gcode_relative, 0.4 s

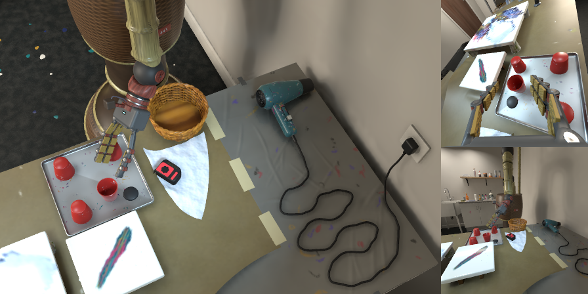R 489 -407 119, 27 -72 -64, -93 -4 -36, 78. Base. Camera 1131 -663 1370, -34 36 -87, 66 75 5

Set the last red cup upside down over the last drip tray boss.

G91 G1 X2.6 Y-5.0 Z-10.9 A0.5 B18.0 C25.1 S77.9
